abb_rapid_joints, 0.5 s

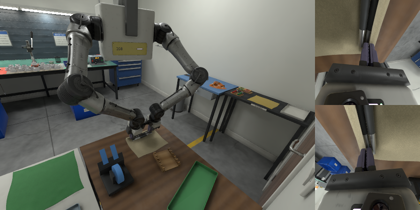R joints 59 16 -123 92 69 -57 -10, 290 -56 36, -25 -3 -97, 96 14 -26, 2. L joints 56 22 -121 97 64 -55 6, 269 78 35, -26 -4 -97, -96 -13 26, 2. Torso joints 570. Base. Camera 938 -286 644, -75 45 -48, 47 88 8
T_ROB_R: MoveAbsJ [58.5,15.6,-122.5,91.8,68.7,-57.1,-10.2], vmax, fine, tool0;
T_ROB_R: g_MoveTo 2.2;
T_ROB_L: MoveAbsJ [56.1,21.7,-121.0,97.0,63.5,-54.5,6.0], vmax, fine, tool0;
T_ROB_L: g_MoveTo 1.9;
Set_torso [570.2];
Set_base [0.0,0.0,0.0];

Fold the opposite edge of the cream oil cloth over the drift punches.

T_ROB_R: g_MoveTo 20.2;
T_ROB_L: g_MoveTo 19.9;
Set_base [-0.1,0.0,0.0];
